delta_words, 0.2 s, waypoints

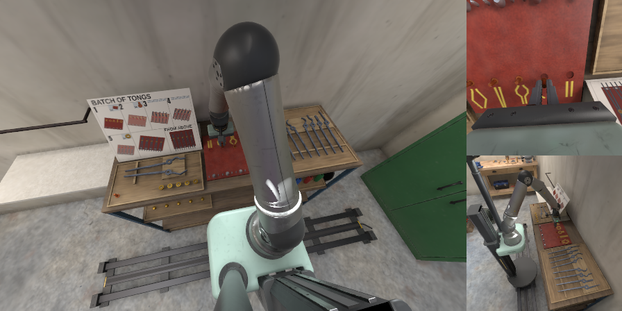R -56 628 467, 0 100 0, -98 0 -19, 9. Base. Camera 685, 0 85 53, 100 0 0

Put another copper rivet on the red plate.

R down 21 near 1 tipaway 0 close 9 B500499500
